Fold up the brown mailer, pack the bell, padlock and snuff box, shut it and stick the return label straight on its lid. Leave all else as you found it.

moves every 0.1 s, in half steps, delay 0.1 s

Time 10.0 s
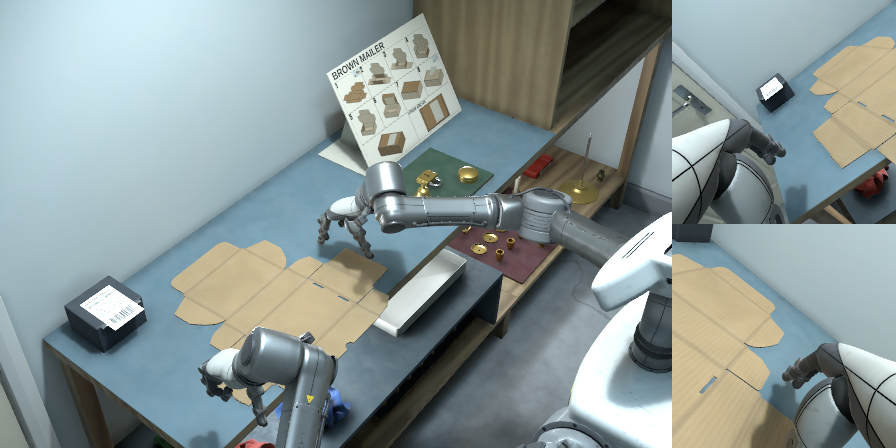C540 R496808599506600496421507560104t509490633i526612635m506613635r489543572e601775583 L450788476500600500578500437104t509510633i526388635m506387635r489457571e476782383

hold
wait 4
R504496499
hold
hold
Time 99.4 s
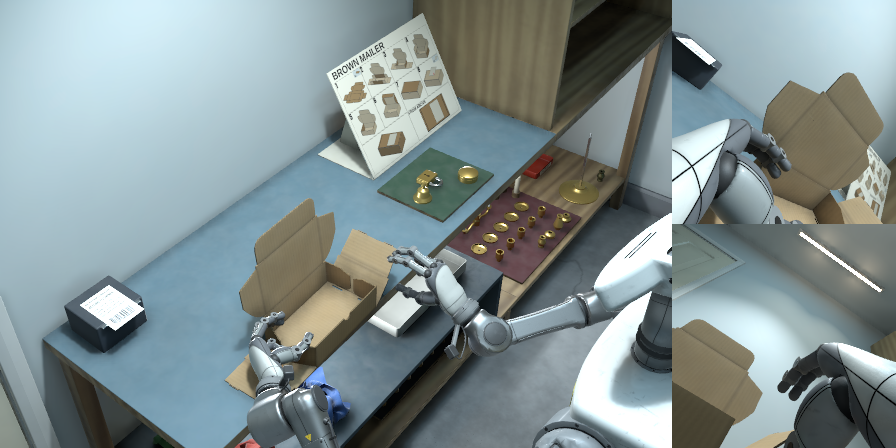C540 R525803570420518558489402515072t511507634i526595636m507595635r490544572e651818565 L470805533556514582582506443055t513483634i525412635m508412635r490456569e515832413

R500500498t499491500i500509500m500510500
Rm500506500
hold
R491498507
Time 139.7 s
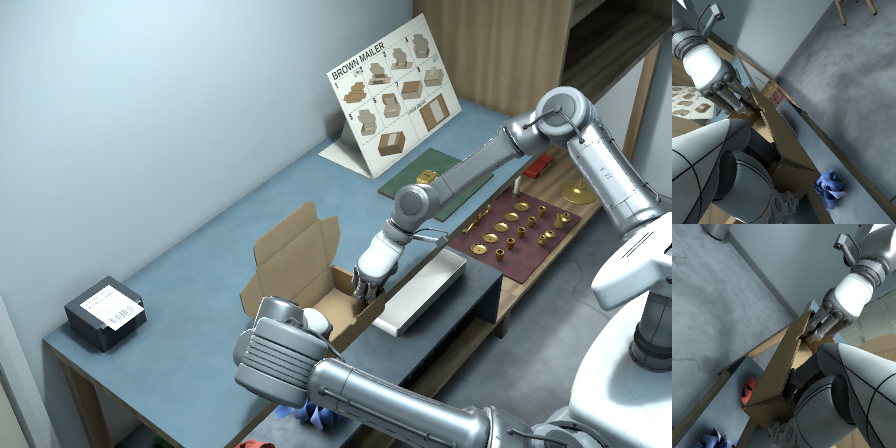C540 R510812564484597520435505424004t517539633i525559635m507560634r489543569e606717584 L476815523477596513435495425004t518457633i525436635m507437634r489454560e476712430

R475498516500498500500t502525489i497484493r500500497 L473498514t502476489
R447498533t502525489r500500497 L450498530500498500500t502476489
R434500543500498500500t502525489r500501497 L437500538500498500500t502476489
R431500545502498500500t502526489r500501497 L434500539500496500500t502476489
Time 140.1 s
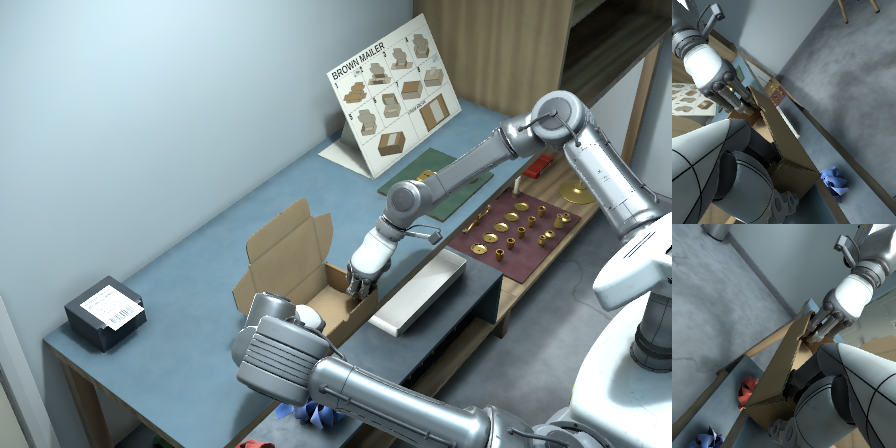C540 R503812568484597520436505423004t517539633i525559635m506560634r489544565e600722583 L469814528477597513435495424004t517457633i525436635m506437634r489453560e476715435

R434498543502498500500t502526489r500501497 L436496540t502476489e501542541
R438494540t501519492i498488495m500490495 L441496534500496502500t501482492i499511496m500511495e498550534
R461496524t500507498i499496499m500496499r500500501 L462496520t500494498i500504499m500504499
R486498508t500499500i500501500m500501500 L485498505t500501500i500499500m500499500
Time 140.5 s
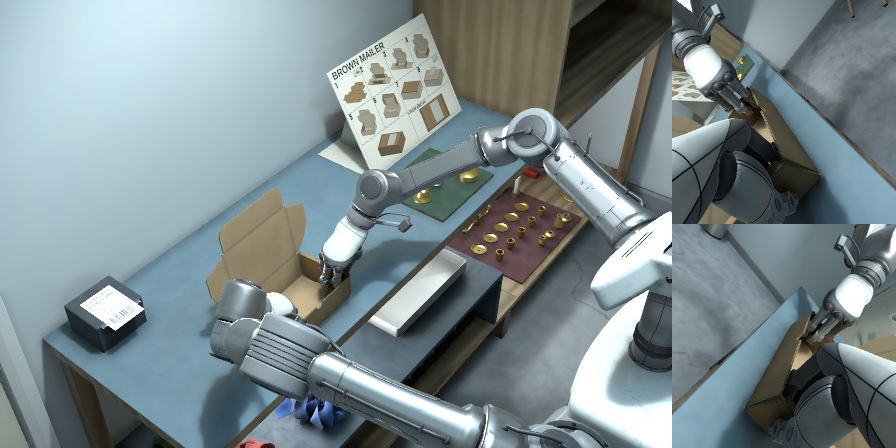C540 R489812577484597519437505422004t517539633i525559635m506560634r489545562e590729580 L456814536477597512437495423004t517457633i525436635m506437634r489453560e476722441

R502496500502500502500
Ri500500499 Li499499500
Rt500499500i500500499m500500499 Lt500501500m500500499
Rt500497500i500502500m500502500 Lt500503500i500497500m500498500
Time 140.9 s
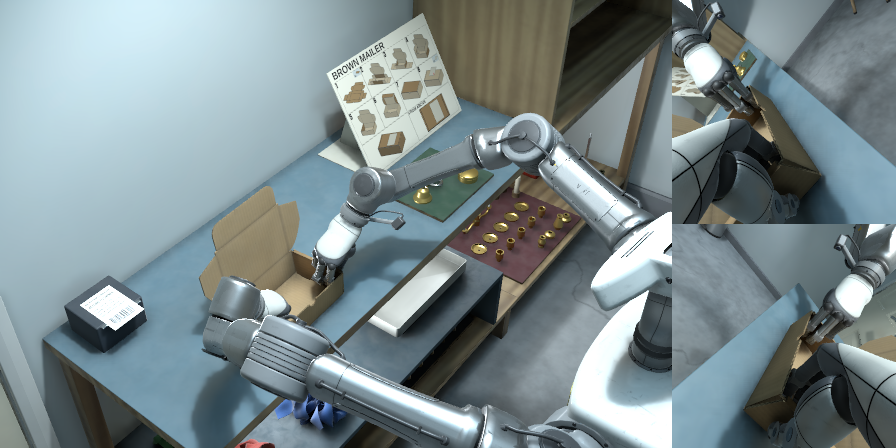C540 R489812577483597520437505422008t516537633i525562635m506562635r489545563e590729580 L455814536477596512437494422008t517458633i525434635m506435635r489453560e476722441

Rt499492500i500509500m500508500r500499503 Lt498510500i500492500m500493500r500501503
Rt498490501i500513500m500512500r500499505 Lt498512501i501490500m500489501r500501505
Rt499493501i500510500m500509500r500499506 Li501494500m500492500r500501506
Ri500504500 Lt499505501m500498500r500501506
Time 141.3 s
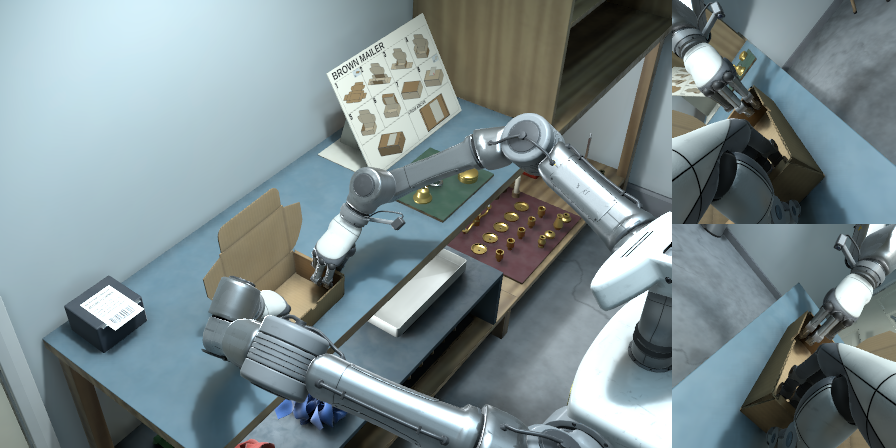C540 R488812578483597520437505422026t515529634i525572635m506571635r489543567e590729580 L455814536477596512437494422027t515469633i525425635m506426635r489454564e476722441

Rr500500503 Li500502500r500501505
R502490498t500499500i500501500m500501500 L502492498t500502500i500501500r500502504
R502452498 L502458498e499494494
R508412501500502500500t500498500i500502500m501502500 L503420496t500502500i500499500m501498500e499480482
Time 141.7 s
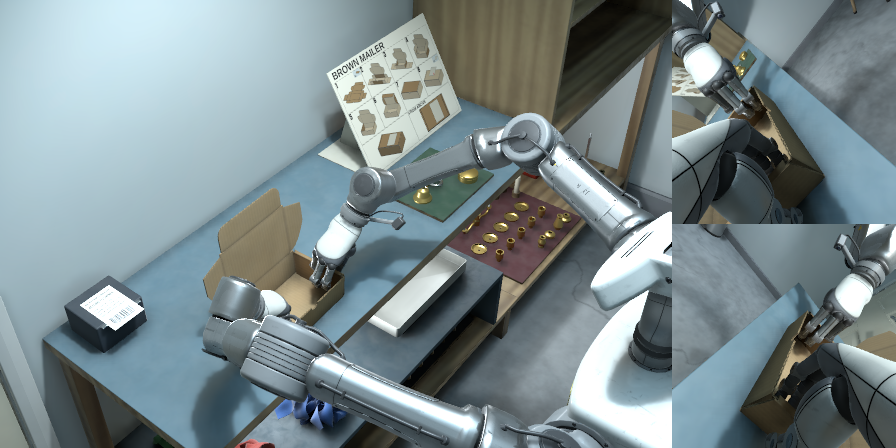C540 R489811578483597520437505422031t515527634i525574635m506574635r489543571e591726580 L455813536477596512437494422030t515472634i526426635m506426635r489456570e476721440

R533408506496512497500i500502500m501502500 L504402487500496498500
R563430513492524497500t500498500i500502500m500503500 L508412475501490496500t500502500i500498500m500497500
R583454523489532496500t500497500i500503500m500503500 L510430463499480492500t500503500i500498500e502458456
R593468526489536496500i500502500 L511446451500472488500i500498500e498466443
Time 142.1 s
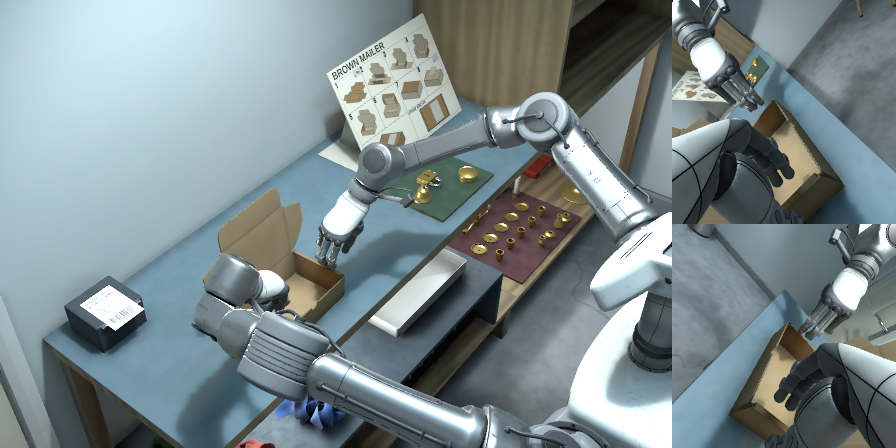C540 R497794580486597518429503430035t514525634i525577635m507577635r489543571e603713582 L456795533477597511441496419034t515474634i526424635m507424635r489457571e477710432

R595474527487538496500t499496500i500503500m500503500 L510456441500468488500t499503500i500497500m500498500e501464437
R590474522487536496500 L510462441500470488500e502468440
R556482514492522497500t500498500 L509474461499480492500e500484464
R522494504
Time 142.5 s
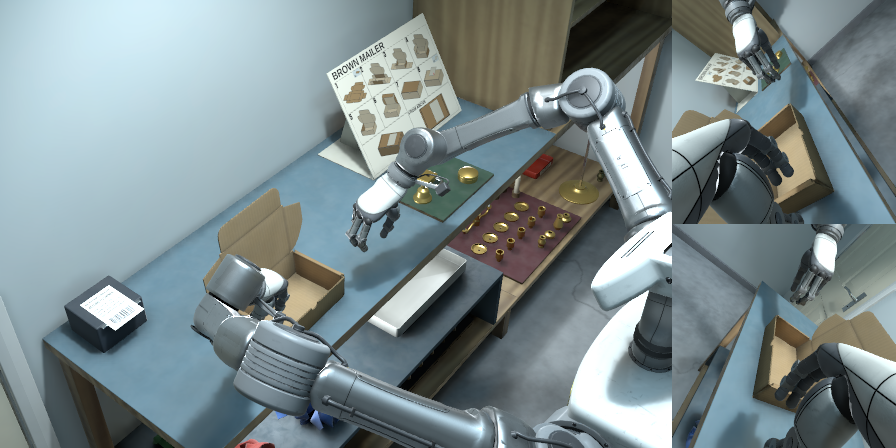C540 R516789585492599512413499451042t514521634i525580635m507580635r489543571e620705583 L458787521483598508460500408040t514477634i526421635m507421635r489457571e477703419

hold
hold
L502498498
R503494496
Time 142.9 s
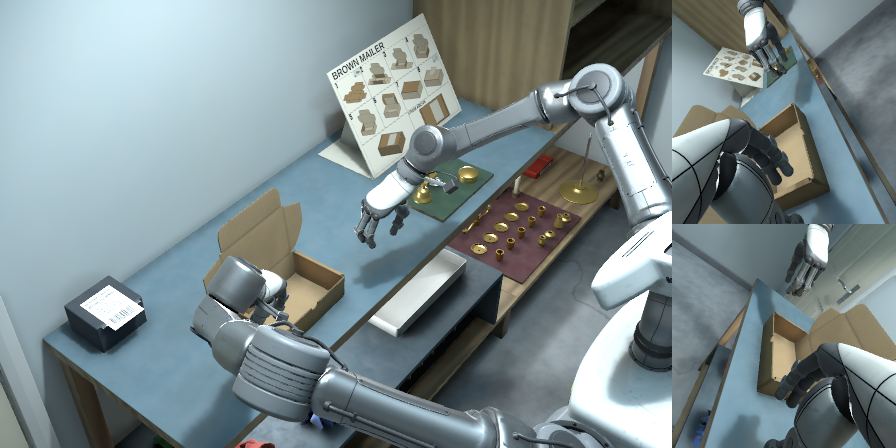C540 R516789585493599512413500451043t514521634i525580635m507580635r489543571e619705583 L458787521484599507461500408040t514478634i526421635m507421635r489457571e477703419

R503494496 L505494495
R503494496 L505494495
R503494496 L505494497
R503496496
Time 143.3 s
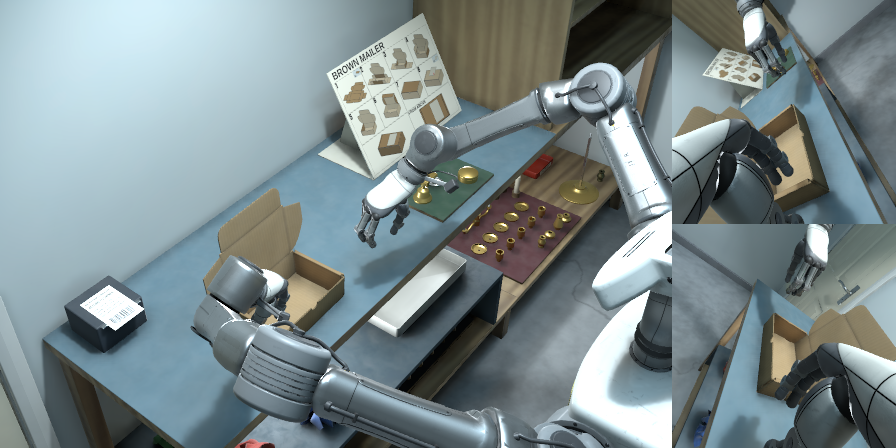C540 R517789585493599512413500451043t514521634i525580635m507580635r489543571e620704583 L459786521484598507461500408040t514478634i526421635m507421635r489457571e478703418

hold
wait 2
R496496497500500502500
R487492496497502508500
R471486493495504515500
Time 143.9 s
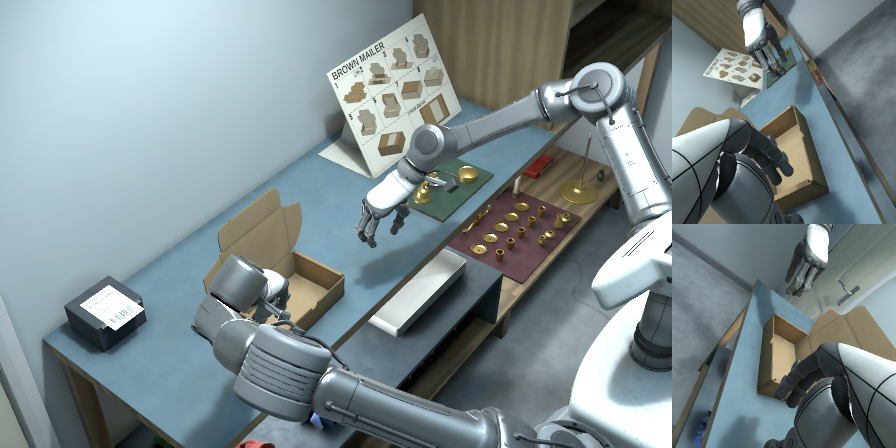C540 R516788585492599512413499451043t514521634i525580635m507580635r489543571e620705583 L459786521484598507461500408040t514478634i526421635m507421635r489457571e478702418

R457478492494506525500
R444468496492510533500
R438458507491516539500e508556522
R437448522490522543500e512562522
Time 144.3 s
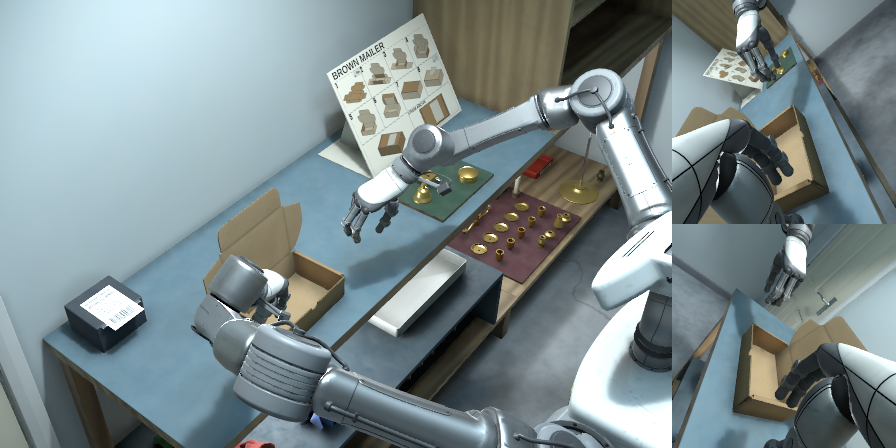C540 R505783584475596508412480457043t514521634i525580635m507580635r489543571e621713587 L459786521484598507461500408040t514478634i526421635m507421635r489457571e478703418

R444440541490530545500e520568524
R460438566490540545500e526576525
R482444592491548539500e534584524
R508456615491554531500e539586521
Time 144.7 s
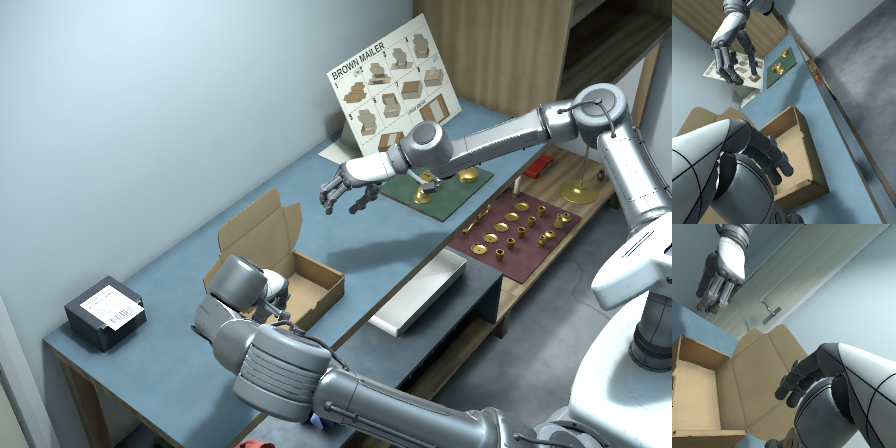C540 R494772592452587509414455476043t514521634i525580635m507580635r489543571e625722590 L459786521484598507461500408040t514478634i526421635m507421635r489457571e478702418

R536472630488558520500e542586517
R565492637486562510500e551582513
R593514632484560497500e551582509
R613532621482554487500e556574504
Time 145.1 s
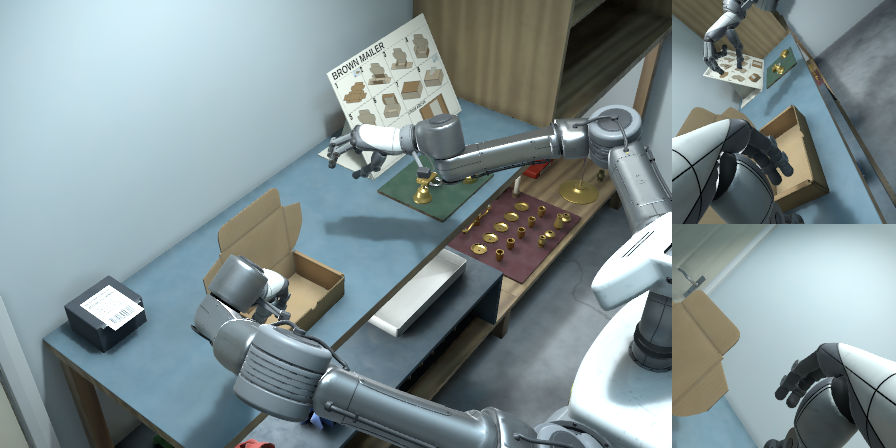C540 R502766622448582524420443520043t514521634i525580635m507580635r489543571e638740594 L459786521484598507461500408040t514478634i526421635m507421635r489457571e478702418

R629546600479548478500e555564499
R637556577477540472500e553556497
R635550550477530470500e554542493
R633552529475520467500e548536492
